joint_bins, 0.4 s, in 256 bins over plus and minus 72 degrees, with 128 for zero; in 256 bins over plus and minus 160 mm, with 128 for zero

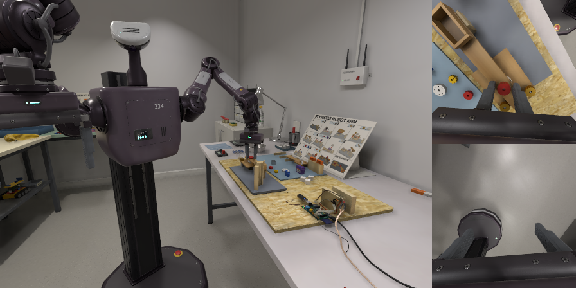R joints -12 139 27 106 -80 48 128, 425 -323 298, 0 0 -100, 0 -100 0, 110. L joints 31 139 -61 132 -49 18 -151, 201 492 91, 0 0 -100, -95 -31 0, 31. Torso joints 591. Base. Camera 847 -339 410, -72 66 -23, 68 73 -3

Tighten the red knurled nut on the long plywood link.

128 128 128 128 128 128 128 255 131 127 127 128 125 128 157 71 128 128 128 128
